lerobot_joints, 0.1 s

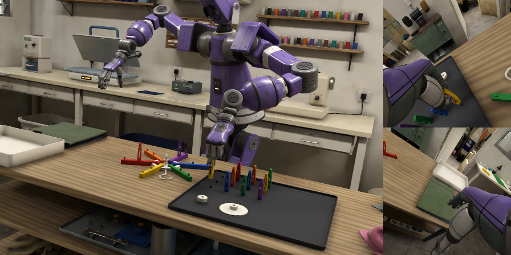R joints 20 115 -35 121 98 -17 3, 371 -389 222, 0 0 -100, 95 30 0, 96, tips 15 -12 123, 21 106 124, 4 106 125, -13 107 122. L joints 39 77 -48 106 34 -55 73, 439 434 90, 0 0 -100, -87 -48 0, 0, tips 14 -36 124, 16 -56 125, 7 -45 64, -10 -38 59. Torso joints 508. Base. Camera 1321 1367 489, -63 -75 -22, -78 62 9
{"right_j1.pos": 20.4, "right_j2.pos": 115.5, "right_j3.pos": -34.7, "right_j4.pos": 121.0, "right_j5.pos": 97.9, "right_j6.pos": -17.0, "right_j7.pos": 3.2, "right_grip.pos": 100, "right_thumb_x.pos": 15.0, "right_thumb_y.pos": -12.0, "right_thumb_z.pos": 123.1, "right_index_x.pos": 21.1, "right_index_y.pos": 105.6, "right_index_z.pos": 124.2, "right_middle_x.pos": 4.0, "right_middle_y.pos": 106.3, "right_middle_z.pos": 125.3, "right_ring_x.pos": -12.5, "right_ring_y.pos": 106.7, "right_ring_z.pos": 121.6, "left_j1.pos": 38.6, "left_j2.pos": 76.9, "left_j3.pos": -47.8, "left_j4.pos": 105.6, "left_j5.pos": 33.7, "left_j6.pos": -54.7, "left_j7.pos": 73.2, "left_grip.pos": 0, "left_thumb_x.pos": 14.5, "left_thumb_y.pos": -36.0, "left_thumb_z.pos": 123.9, "left_index_x.pos": 16.0, "left_index_y.pos": -56.2, "left_index_z.pos": 125.4, "left_middle_x.pos": 6.6, "left_middle_y.pos": -44.5, "left_middle_z.pos": 63.5, "left_ring_x.pos": -10.1, "left_ring_y.pos": -38.1, "left_ring_z.pos": 58.7, "t1.pos": 507.9, "forward.pos": 0.0, "left.pos": 0.0, "turn_left.pos": 0.0}

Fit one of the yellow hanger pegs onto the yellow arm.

{"right_j1.pos": 20.3, "right_j2.pos": 115.3, "right_j3.pos": -34.6, "right_j4.pos": 120.9, "right_j5.pos": 98.0, "right_j6.pos": -17.1, "right_j7.pos": 3.1, "right_grip.pos": 100, "right_thumb_x.pos": 14.9, "right_thumb_y.pos": -12.0, "right_thumb_z.pos": 123.1, "right_index_x.pos": 21.1, "right_index_y.pos": 105.6, "right_index_z.pos": 124.3, "right_middle_x.pos": 3.9, "right_middle_y.pos": 106.3, "right_middle_z.pos": 125.3, "right_ring_x.pos": -12.6, "right_ring_y.pos": 106.7, "right_ring_z.pos": 121.6, "left_j1.pos": 41.9, "left_j2.pos": 73.7, "left_j3.pos": -46.2, "left_j4.pos": 108.5, "left_j5.pos": 33.6, "left_j6.pos": -64.4, "left_j7.pos": 75.2, "left_grip.pos": 0, "left_thumb_x.pos": 19.0, "left_thumb_y.pos": -67.1, "left_thumb_z.pos": 109.4, "left_index_x.pos": 22.4, "left_index_y.pos": -26.4, "left_index_z.pos": 109.6, "left_middle_x.pos": 6.6, "left_middle_y.pos": -44.5, "left_middle_z.pos": 63.3, "left_ring_x.pos": -10.1, "left_ring_y.pos": -38.4, "left_ring_z.pos": 58.6, "t1.pos": 507.9, "forward.pos": 0.0, "left.pos": 0.0, "turn_left.pos": 0.0}
